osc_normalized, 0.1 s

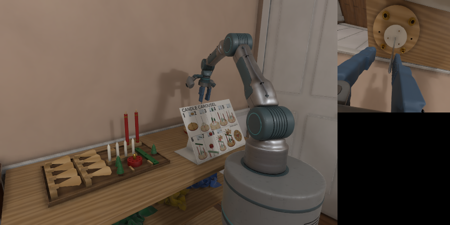R 689 -222 236, 21 0 -98, -2 100 0, 44. Base. Camera -388 686 507, 83 -49 -25, -51 -86 0

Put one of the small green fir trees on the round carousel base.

[-0.006, 0.005, 0.039, 0.000, 0.000, 0.000, 0.02, 0.000, 0.000, 0.000]
